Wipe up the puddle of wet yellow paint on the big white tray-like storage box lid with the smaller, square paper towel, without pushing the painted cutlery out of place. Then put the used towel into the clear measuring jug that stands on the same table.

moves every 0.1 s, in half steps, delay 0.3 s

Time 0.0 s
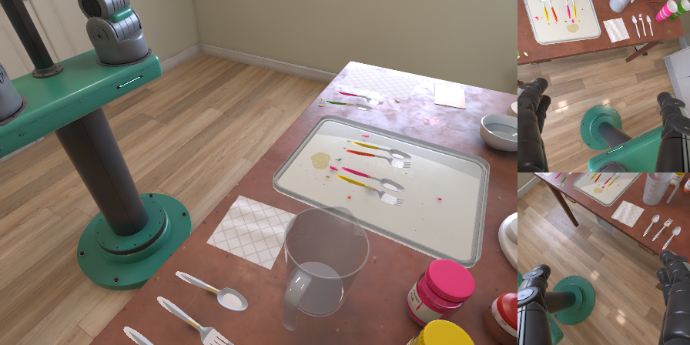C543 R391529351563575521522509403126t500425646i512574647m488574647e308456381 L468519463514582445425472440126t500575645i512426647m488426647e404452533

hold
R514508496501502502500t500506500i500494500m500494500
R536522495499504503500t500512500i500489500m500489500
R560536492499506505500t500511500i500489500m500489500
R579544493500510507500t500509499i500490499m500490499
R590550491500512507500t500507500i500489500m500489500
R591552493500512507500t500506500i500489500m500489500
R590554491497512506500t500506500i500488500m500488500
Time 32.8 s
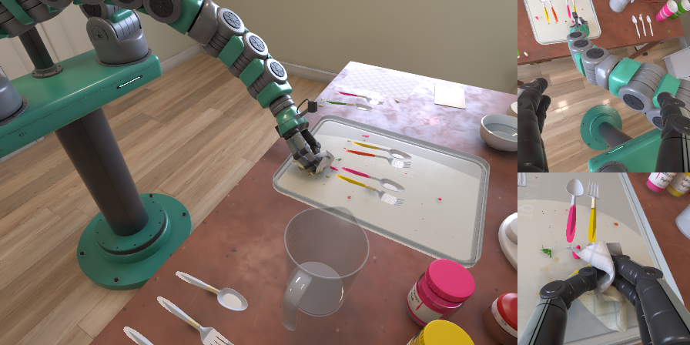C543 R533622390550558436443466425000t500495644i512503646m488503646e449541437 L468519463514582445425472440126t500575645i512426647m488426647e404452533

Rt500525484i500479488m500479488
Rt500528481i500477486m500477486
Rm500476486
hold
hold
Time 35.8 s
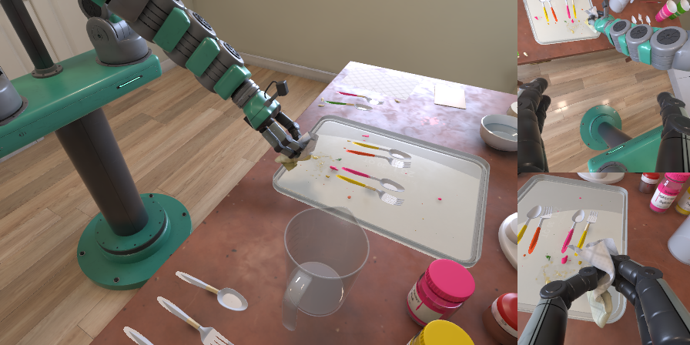C543 R519601378572560466465489407000t500496644i512502646m488503646e427515399 L468519463513582444425471440126t500575645i512426647m488426647e404452533

R481494479508490498500
R489498490t500526483i500478487m500477487
Rt500521487i500482490m500482489
Rt500515492i500487493m500486493
Rt500512494i500489495m500489494
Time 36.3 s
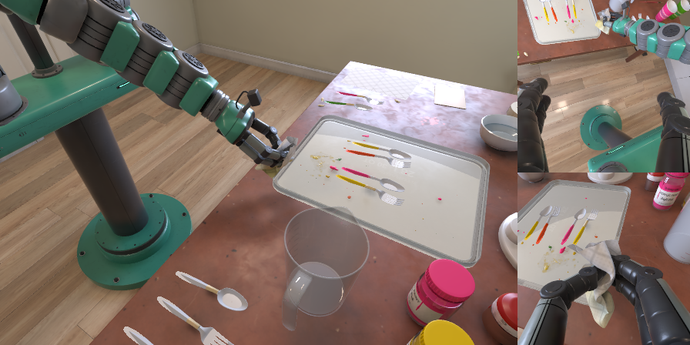C543 R510599371578559481477499403000t500496644i512503646m488503646e409516373 L468519463513582444425471440126t500575645i512426647m488426647e404452533

hold
Rt500512494
hold
hold
R519506521
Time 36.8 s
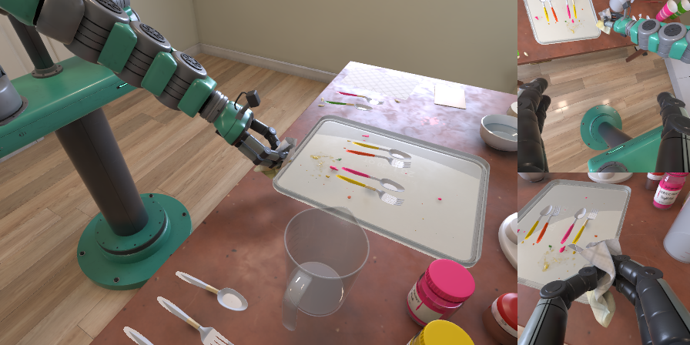C543 R510599371578560482477500403000t500496644i512503646m488504647e408516372 L468519463514582445425472440126t500575645i512426647m488426647e404452533

R540512544499500498500
R553516562t500513493i500488494m500487494
R562516570t500516491i500485492m500485492
R563518576498500497500t500519488i500483490m500482490
R564518578t500522486i500480489m500480489
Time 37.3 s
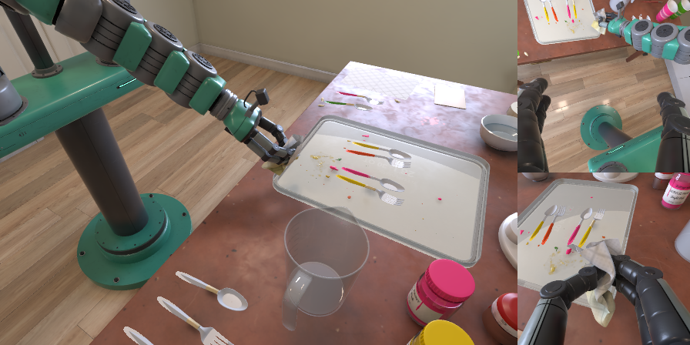C543 R515601377578559482478500403000t500496644i512503646m488504647e413517377 L468519463514582445425472440126t500575645i512426647m488426647e404452532

R565516575t500525484i500478487m500478487
R562522575498500497500t500527481i500476485m500476485
R554536564
R539554551500500496500
R523556528i500476486
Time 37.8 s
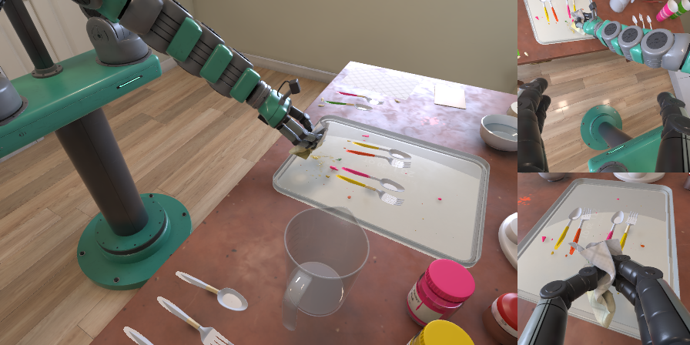C543 R532606396579559482478500403000t500496644i512503646m488504646e429522400 L468519463514582445425472440126t500575645i512426647m488426647e404452532

R507550512498500497500
R501538502
R500522500
R498510501t500522486i500480489m500480489
Rt500517490i500484492m500484492
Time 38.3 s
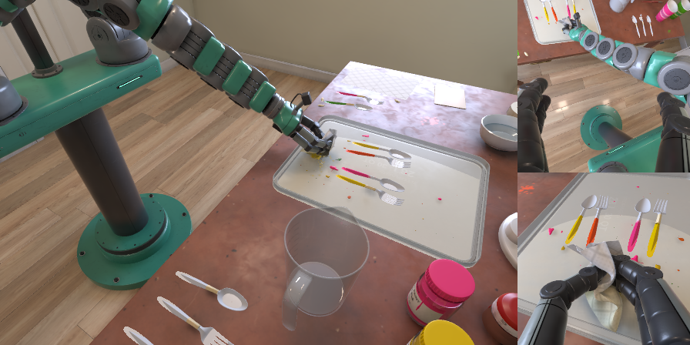C543 R539619405580557481478500402000t500496643i512503646m488504646e437536415 L468519463514582445425472440126t500575645i512426647m488426647e404452532

R500502500t500512494i500489494m500489494
hold
Rt500513493i500488494m500487494
Rt500516491i500485492m500485492
Rt500519489i500483491m500482491
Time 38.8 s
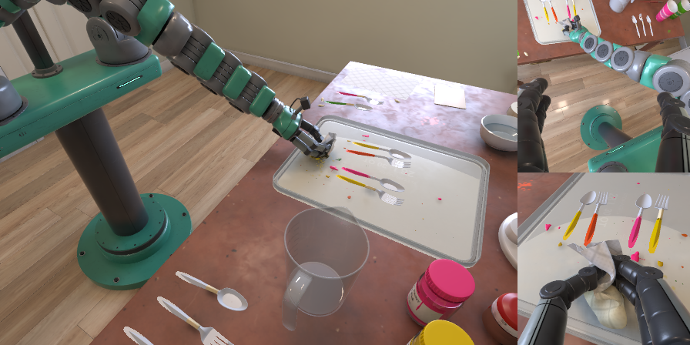C543 R539621405581556481478500403000t500496644i512503646m488504646e436539416 L468519463514582445425472440126t500575645i512426647m488426647e404452533

Rt500522486i500480489m500480489
Rt500524484i500478487m500478487
Rt500527481i500476485m500476485
hold
Ri500476486
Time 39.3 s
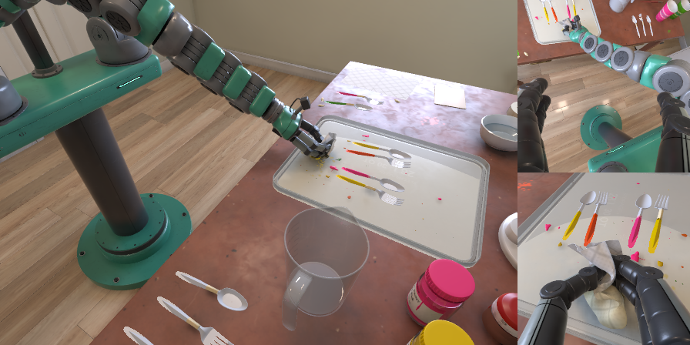C543 R539621405581556481478500403000t500496644i512503646m488504646e436540416 L468519463514582445425472440126t500575645i512426647m488426647e404452533

hold
hold
hold
hold
hold
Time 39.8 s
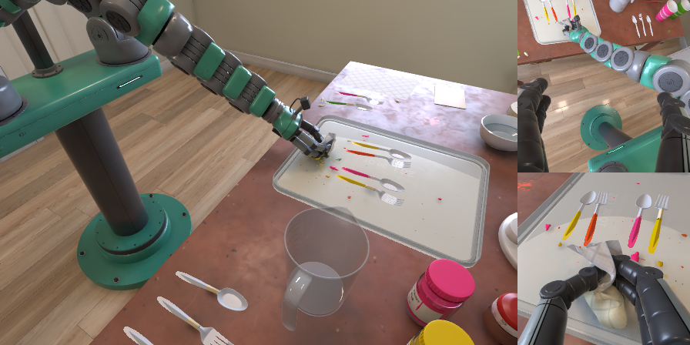C543 R539621405581556481478500403000t500496643i512503646m488504646e436540417 L468519463514582445425472440126t500575645i512426647m488426647e404452533

hold
hold
R506502503
R512502505
R515502503
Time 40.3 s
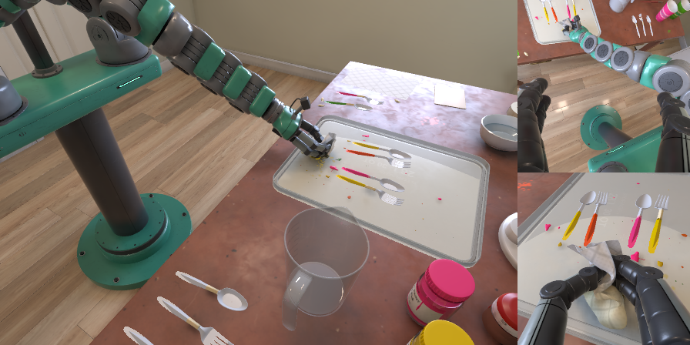C543 R539621405581556481478499403000t500496643i512503646m488504646e436540417 L468519463514582445425472440126t500575645i512426647m488426647e404452533

R515502498
R515502494
R514502492
R512502488
R509502483m500476486
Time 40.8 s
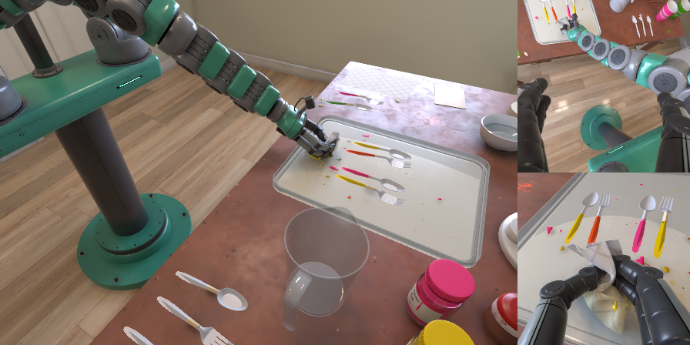C543 R542621405580556481478500402000t500496643i512503646m488504646e438540418 L468519463514582445425472440126t500575645i512426647m488426647e404452532

R503502482
R500502484
R496502486
R492502491
R489502497
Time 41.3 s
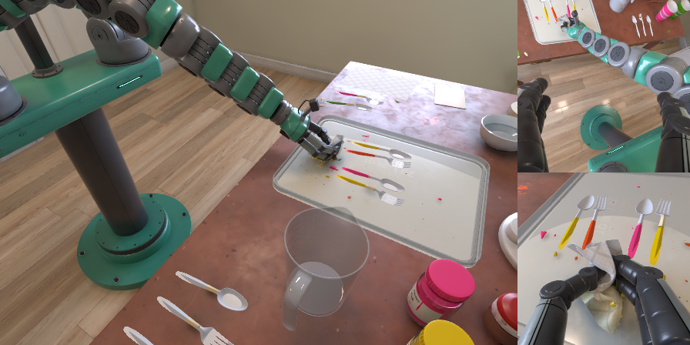C543 R544621402581556481478499403000t500496643i512503646m488504646e440541418 L468519463514582445425472440126t500575645i512426647m488426647e404452533

R488502503e495492491
R488502507e498488489
R488502507e498488489
R487502505
R487502505
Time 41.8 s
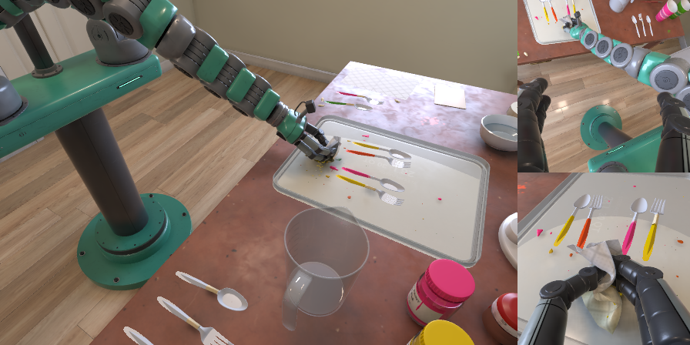C543 R541621401581556481478500403000t500496643i512503646m488504646e438541416 L468519463513582445425472440126t500575645i512426647m488426647e404452532

R486502508t500524484i500478487m500478487
R486502508t500527482i500476486m500476486
R487502505
R488502503
R487502501
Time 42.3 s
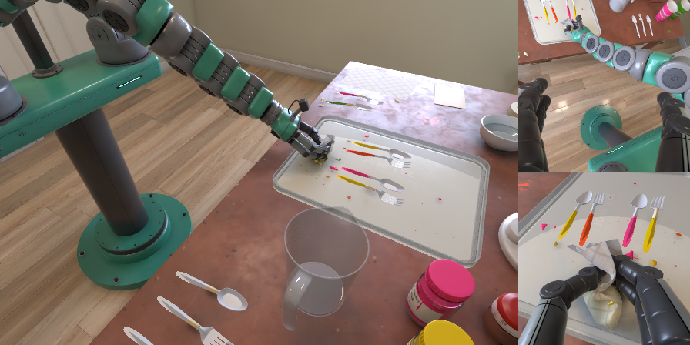C543 R538621403581556481478499403000t500496643i512503646m488504646e436538414 L468519463514582445425472440126t500575645i512426647m488426647e404452533

R486502499
R485502495
R489502490
R495502487e503494485
R500502484e509494488
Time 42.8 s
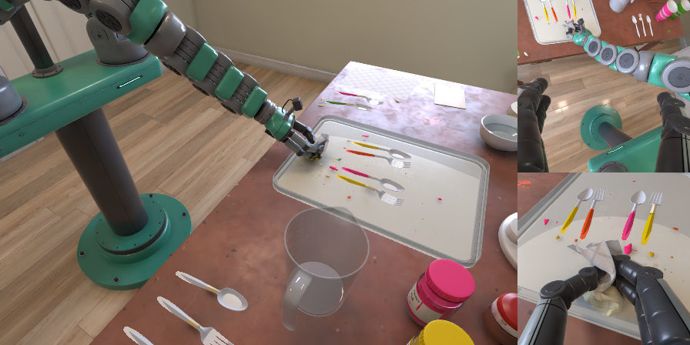C543 R534621404581556481478499403000t500496643i512503646m488504646e434537412 L468519463514582445425472440126t500575645i512426647m488426647e404452533

R504502484e507498491
R511502487
R512502488
R512502488
R514502487
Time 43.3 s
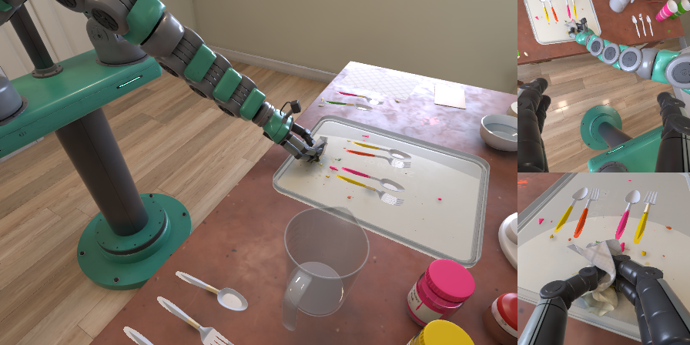C543 R534621401581556481478500402000t500496643i512503646m488504646e434536408 L468519463514582445425472440126t500575645i512426647m488426647e404452533

R514502487
R511502487
R508502486
R507502484
R506502483
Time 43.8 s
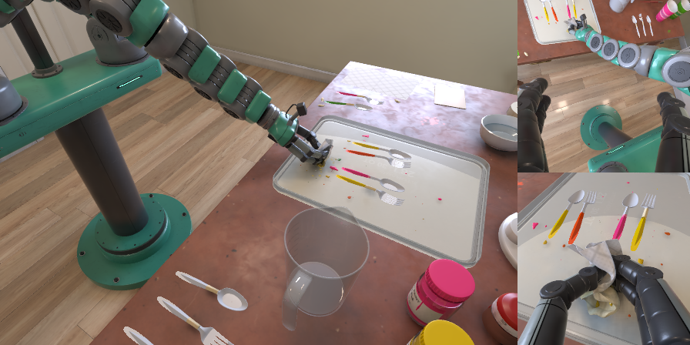C543 R537621398581556482478499402000t500496643i512503646m488504646e436537409 L468519463514582445425472440126t500575645i512426647m488426647e404452533

R504502484
R502502483
R499502482
R497502483
R495502484
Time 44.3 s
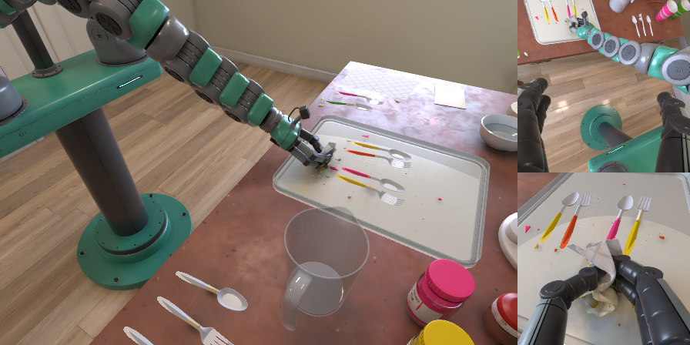C543 R538621395581556482478500402000t500496643i512503646m488504646e436538407 L468519463514582445425472440126t500575645i512426647m488426647e404452533

R495502484
R495502484
R494502482
R493502483
R493502483e497496483
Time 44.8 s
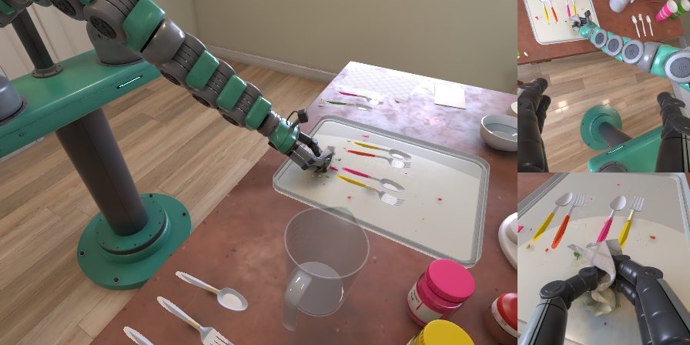C543 R536621391581556482478500402000t500496643i512503646m488504646e435538404 L468519463514582445425472440126t500575645i512426647m488426647e404452533

R494502485e501494481
R492502486e499494482
R490502487e495496484
R493502488
R495502491
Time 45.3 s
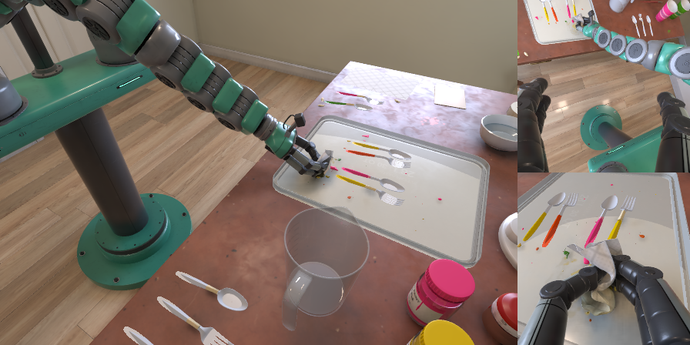C543 R535621388581556481478500403000t500496643i512503646m488504646e434537400 L468519463514582445425472440126t500575645i512426647m488426647e404452533

hold
hold
hold
hold
hold
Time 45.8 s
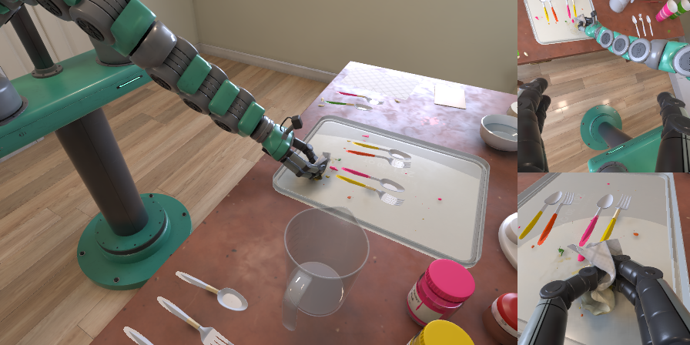C543 R533621385581556481478500402000t500496643i512503646m488504646e433537398 L468519463514582445425472440126t500575645i512426647m488426647e404452533

hold
hold
R502480499
R501456497
R493430492t500525484i500478487m500477487
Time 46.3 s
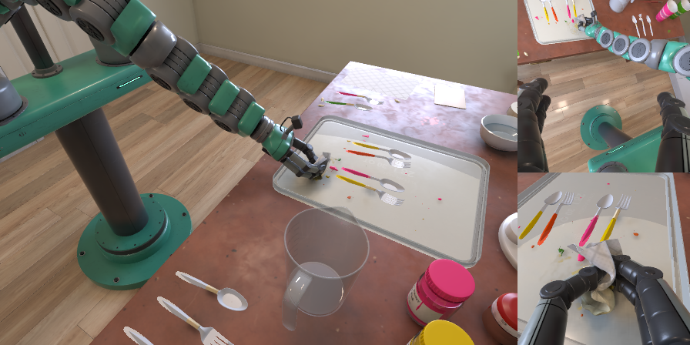C543 R533621385581556481478500402000t500496643i512503646m488504646e433537398 L468519463514582445425472440126t500575645i512426647m488426647e404452533

R479420484t500520488i500482490m500481490
R455434471502500499500t500523485i500480488m500479488
R434458455t500526483i500477487m500477486
R424472450t500527481i500476485m500476485
R424480450
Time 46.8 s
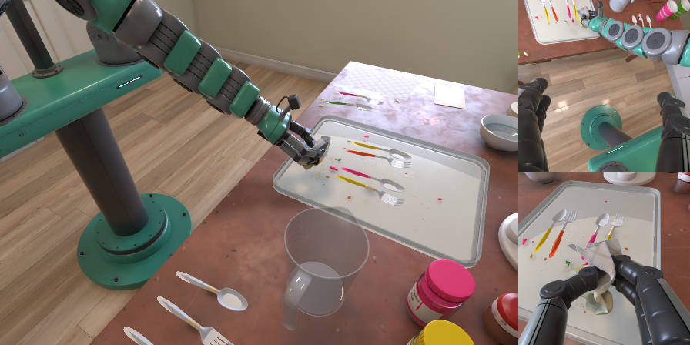C543 R530607383581556481478499403000t500496643i512503646m488504647e430525393 L468519463513582445425472440126t500575645i512426647m488426647e404452533

R432484454i500476486
R445488462
R460492475
R473492481
R485496490
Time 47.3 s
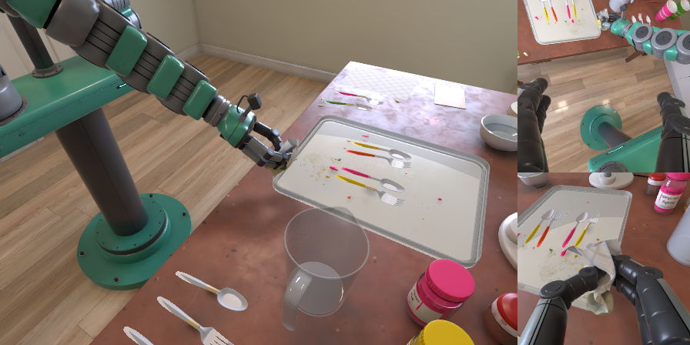C543 R510600371581555481477500403000t500496643i512503646m488504646e412517374 L468519463513582444425471440126t500575645i512426647m488426647e404452533

R495500496t500522486i500480489m500480489
Rt500517491i500484492m500484492
Rt500511495i500489495m500489495
hold
Rt500512494
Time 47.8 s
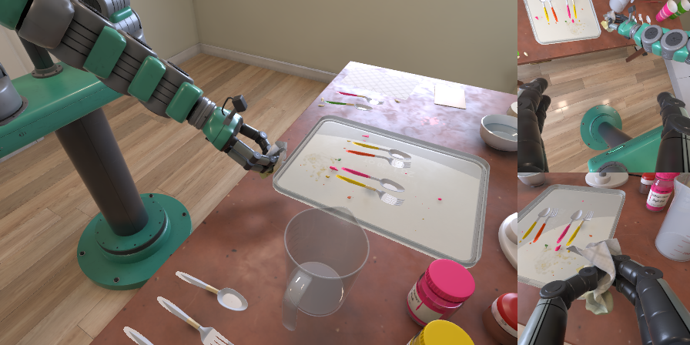C543 R505599367581556481477500403000t500496643i512503646m488504646e405516368 L468519463514582445425472440126t500575645i512426647m488426647e404452533

hold
Rm500488494
R511504507
R532510518
R553518531
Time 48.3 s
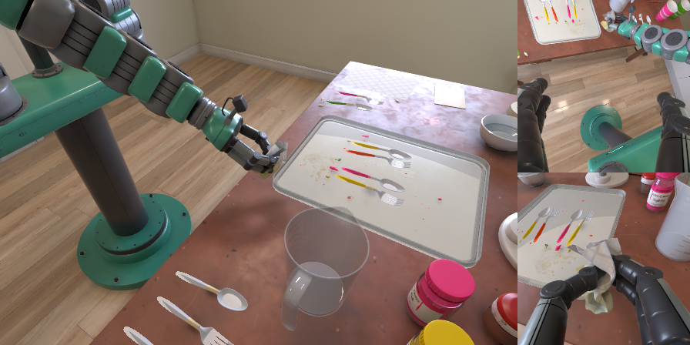C543 R505599367581556481477500403000t500496644i512503646m488504647e405516368 L468519463514582445425472440126t500575645i512426647m488426647e404452533

R567520539t500515492i500486493m500486493
R574522543t500518490i500483491m500483491
R576524543t500521487i500481489m500481489
R571532542t500523485i500479488m500479488
R556550532500502500500t500526482i500476486m500476486
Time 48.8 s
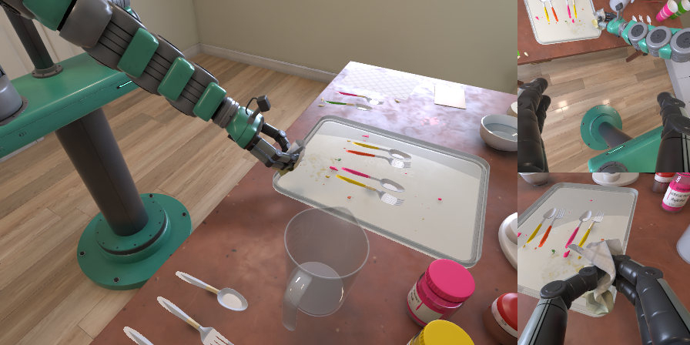C543 R517603375581556482478501402000t500496644i512503646m488504647e415519377 L468519463514582445425472440126t500575645i512426647m488426647e404452532

R535562521t500527481i500475485m500475485
R516556507
R501544502
R499528498t500525483i500477486m500477486
R500518500t500520487i500481489m500481489e508512502
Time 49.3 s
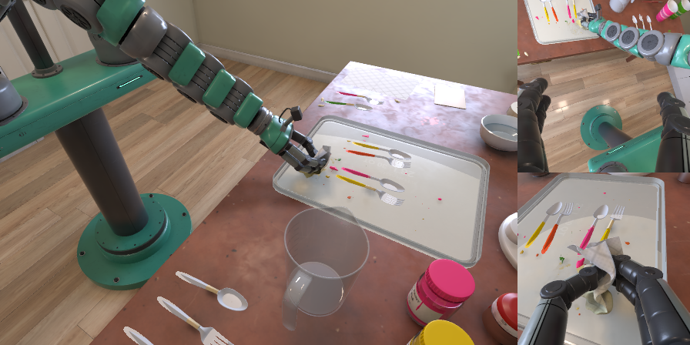C543 R532614383580557482478501403000t500496644i512503646m488504647e431530394 L468519463514582445425472440126t500575645i512426647m488426647e404452532

R500510500t500515492i500485493m500485493
Rt500511494i500488494m500488494
Rt500515492i500486493m500486493
Rt500518490i500483491m500483491
Rt500521487i500481489m500481489
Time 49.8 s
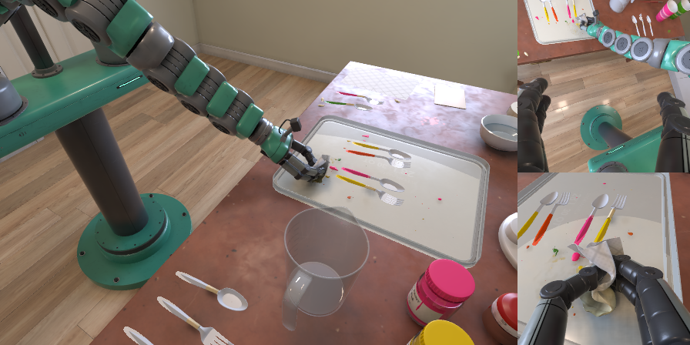C543 R532621383581556482477500403000t500496644i512504647m488504647e432537396 L468519463514582445425472440126t500575645i512426647m488426647e404452533

R500504500t500523485i500478488m500479488
R505504504t500526483i500476486m500476486
R506504506t500527481i500475485m500475485
R507504508
R509504507
